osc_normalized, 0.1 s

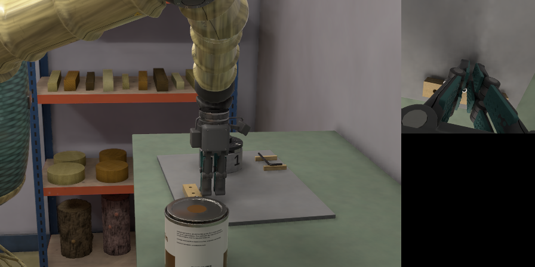R 582 -136 43, 0 0 -100, -7 -100 0, 8. Base. Camera 300 -1291 517, 21 94 -29, 98 -21 2

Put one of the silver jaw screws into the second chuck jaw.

[0.001, 0.002, 0.060, 0.000, 0.000, 0.000, 0.88, 0.000, 0.000, 0.000]
